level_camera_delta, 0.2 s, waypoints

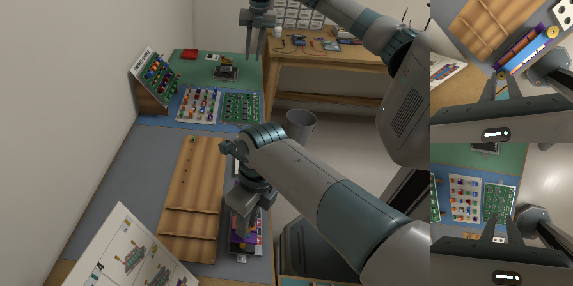R 159 434 999, -1 100 -1, 99 1 -11, 28. L 88 557 332, 0 100 0, 65 0 76, 26. Base. Camera 669, 2 67 75, 100 -3 0

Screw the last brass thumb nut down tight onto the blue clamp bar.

R500500500 L500502500500517500488 B500500500
